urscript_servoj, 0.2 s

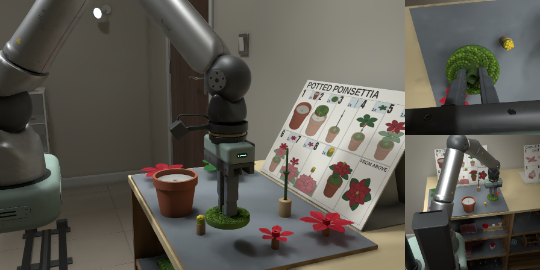R joints 30 33 -17 104 13 45 -53, 418 -346 905, 0 0 -100, 0 100 0, 17. Torso joints 505. Base. Camera 154 -940 1178, 34 92 -22, 94 -35 -1
servoj([0.5164, 0.5725, -0.2907, 1.8105, 0.2219, 0.7870, -0.9197])
rq_move(215)
set_torso([0.505])
set_base([0.000, 0.000, 0.0000])

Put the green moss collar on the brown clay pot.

servoj([0.4536, 0.4635, -0.3082, 1.8903, 0.1896, 0.8127, -0.8607])
rq_move(229)
